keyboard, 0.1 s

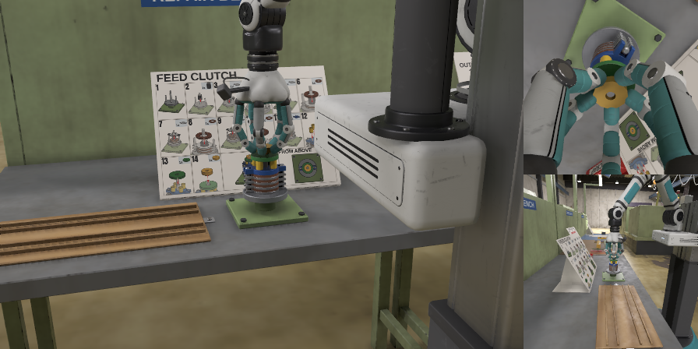R 1 263 1015, 0 100 0, 18 0 98, 28, tips 0 -21 146, 20 -8 146, 13 18 146, -13 19 146, -21 -8 145. Base. Camera 406, 0 30 95, 100 1 0

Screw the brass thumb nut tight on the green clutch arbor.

> e11 x14
